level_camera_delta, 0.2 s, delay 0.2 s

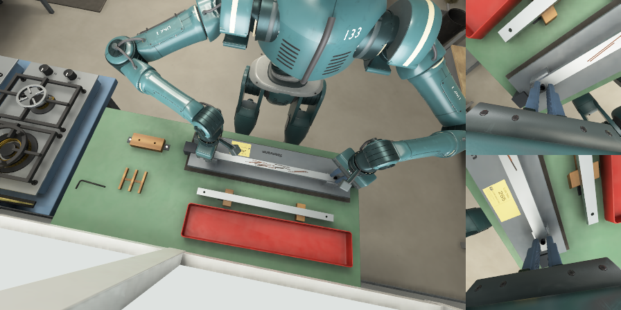R -33 673 261, 0 100 0, -31 0 -95, 15. L 390 673 182, 0 100 -1, -54 1 84, 14. Base. Camera 770, 6 93 35, 100 -6 0

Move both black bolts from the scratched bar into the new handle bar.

R500500500499611500500 L500500500500611499500 B500500500
